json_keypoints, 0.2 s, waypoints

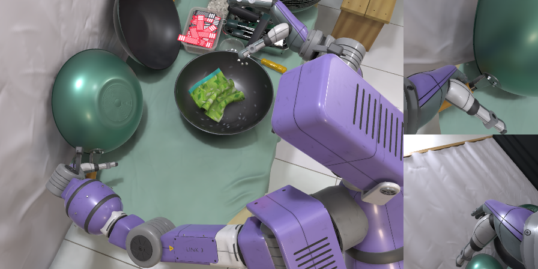R 565 102 913, 30 95 -12, 91 -24 33, 96, tips 15 -12 123, 21 106 124, 4 106 125, -13 107 122. L 625 505 388, -2 -64 -76, -63 -59 51, 83, tips 49 25 114, 21 -73 126, 4 -73 125, -12 -73 121. Camera 86 409 1561, 40 -19 -90, -42 -91 0
{"right": {"points": [529.6, -11.8, 927.6, 512.6, 116.0, 893.4, 618.3, 87.6, 931.9], "thumb": [15.0, -12.0, 123.1], "index": [21.1, 105.6, 124.2], "middle": [3.9, 106.3, 125.3], "ring": [-12.5, 106.7, 121.6]}, "left": {"points": [626.8, 582.8, 479.9, 592.3, 475.2, 414.4, 657.6, 535.7, 362.0], "thumb": [48.9, 25.5, 113.6], "index": [20.9, -72.8, 125.7], "middle": [4.0, -72.8, 125.3], "ring": [-12.5, -73.2, 121.5]}}

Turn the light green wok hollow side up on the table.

{"right": {"points": [529.5, -11.4, 927.5, 512.5, 116.3, 893.4, 618.2, 88.0, 931.9]}, "left": {"points": [626.9, 576.1, 473.6, 585.7, 466.1, 416.2, 651.1, 521.3, 357.4], "thumb": [48.8, 25.4, 113.7], "index": [20.9, -73.2, 126.0], "middle": [4.0, -73.1, 125.3]}}
